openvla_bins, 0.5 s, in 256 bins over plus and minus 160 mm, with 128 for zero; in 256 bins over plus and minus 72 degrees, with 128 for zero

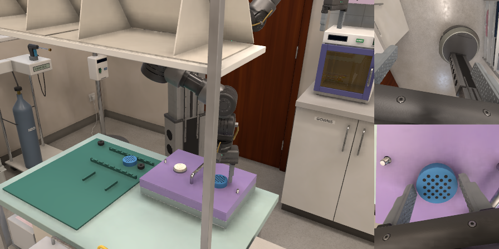R 111 184 1167, -2 90 43, -100 -3 2, 64. L 628 -425 1482, -1 90 43, -83 23 -51, 110. Base. Camera 760, 1 -90 -43

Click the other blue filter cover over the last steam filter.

77 88 142 128 131 128 157 128 128 128 128 128 128 255 128 128 128
